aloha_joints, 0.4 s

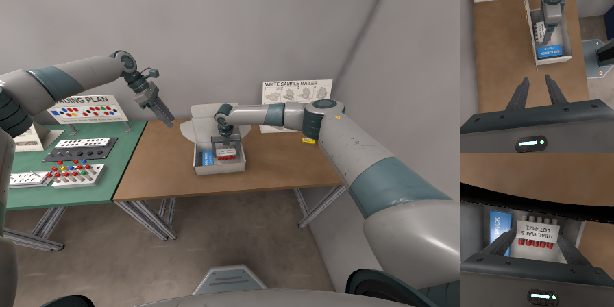R joints 83 13 -101 76 81 -73 63, 695 -22 33, 10 0 -99, 5 -100 0, 106. L joints 97 37 -99 68 116 -76 -59, 742 230 221, 0 -37 -93, -100 -5 2, 44. Torso joints 802. Base. Head -4 47. Camera 138 -4 645, 67 -5 -74, -7 -100 0
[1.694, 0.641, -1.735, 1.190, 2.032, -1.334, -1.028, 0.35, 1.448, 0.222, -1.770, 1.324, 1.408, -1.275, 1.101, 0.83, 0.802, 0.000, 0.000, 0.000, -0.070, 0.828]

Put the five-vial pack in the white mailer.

[1.693, 0.640, -1.734, 1.187, 2.033, -1.335, -1.030, 0.35, 1.431, 0.216, -1.783, 1.309, 1.396, -1.252, 1.097, 0.78, 0.802, 0.000, 0.000, 0.000, -0.069, 0.828]
